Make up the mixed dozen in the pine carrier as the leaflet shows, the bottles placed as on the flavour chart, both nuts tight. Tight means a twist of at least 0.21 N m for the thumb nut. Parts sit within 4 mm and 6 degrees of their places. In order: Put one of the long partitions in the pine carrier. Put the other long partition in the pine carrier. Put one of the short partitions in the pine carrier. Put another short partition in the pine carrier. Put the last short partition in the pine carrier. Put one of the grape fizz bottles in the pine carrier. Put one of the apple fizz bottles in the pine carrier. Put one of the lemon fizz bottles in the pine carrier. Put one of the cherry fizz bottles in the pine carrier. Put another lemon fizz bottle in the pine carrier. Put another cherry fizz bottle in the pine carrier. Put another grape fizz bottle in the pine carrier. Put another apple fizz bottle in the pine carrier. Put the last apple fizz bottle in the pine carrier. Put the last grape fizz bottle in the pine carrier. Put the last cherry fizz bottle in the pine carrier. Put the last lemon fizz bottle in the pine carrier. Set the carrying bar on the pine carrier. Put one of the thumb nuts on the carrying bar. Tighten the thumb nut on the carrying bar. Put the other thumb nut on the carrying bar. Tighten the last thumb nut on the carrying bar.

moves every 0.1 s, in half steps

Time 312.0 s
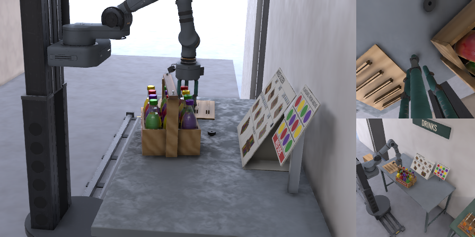C518 R513646741500600499505499400044e494517749

hold
hold
hold
R500516500
R500534500
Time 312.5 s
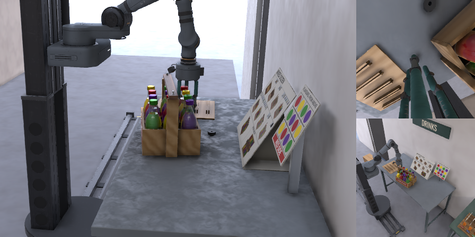C518 R513646741500600499505499400044e495518749

R501544499
R501542499
R500532500
R500518500
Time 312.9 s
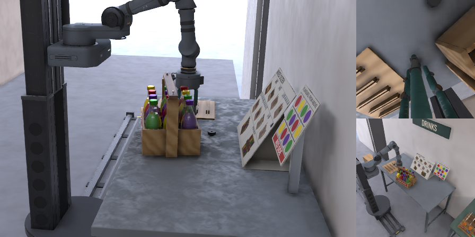C518 R513656741500600500505500400044e499525747

hold
hold
R500500500
hold
R500500500500500500460
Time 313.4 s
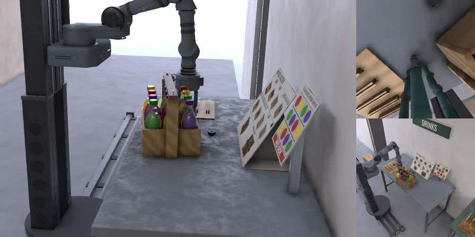C518 R513657741500600499505499400044e499526747

R500500500500500500460
R500500500500500500460
R500500500500500500464
hold
